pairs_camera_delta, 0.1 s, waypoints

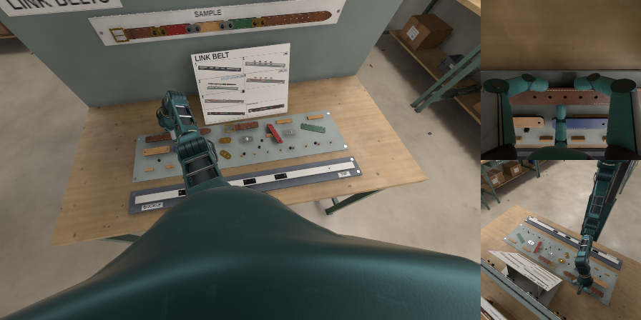R -294 -122 858, 0 46 89, 94 31 -16, 47, tips 0 -31 137, 27 16 140, -28 16 140. Base. Head -8 62. Camera 713, 0 -46 -89

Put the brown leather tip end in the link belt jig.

position x=+0 y=-5 z=-9 rotation rx=-0.1 ry=+0.0 rz=+0.2 grip=-15 thumb thumb_x=+0 thumb_y=+1 thumb_z=-1 index index_x=-2 index_y=-1 index_z=-1 middle middle_x=+3 middle_y=-2 middle_z=-1
